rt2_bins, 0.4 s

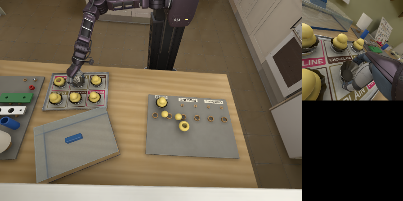R 373 -654 26, 15 3 -99, 56 -83 6, 52, tips 13 7 104, 20 73 105, 5 70 105, -9 35 48, -18 35 44. Base. Camera 946 -392 770, -46 15 -87, 19 98 7

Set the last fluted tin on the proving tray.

0 128 128 128 128 128 128 60 127 118 128 128 137 128 128 135 128 128 128 128 128 128 128 128 128 128
